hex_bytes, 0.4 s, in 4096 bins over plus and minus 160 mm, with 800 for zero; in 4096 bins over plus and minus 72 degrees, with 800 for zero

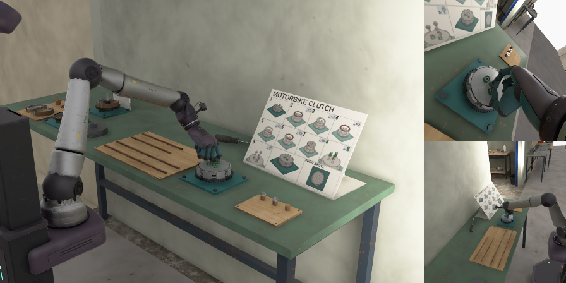R -13 728 1694, 1 100 0, 80 0 -60, 0, tips 17 36 105, 22 56 106, 6 45 63, -11 44 56, -22 42 51. Base. Camera 787, 0 36 93, 100 0 0

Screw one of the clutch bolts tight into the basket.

80A7F280E7F97FDAEFFFF7F980A7F2800800800800800800800800800800800800800800800
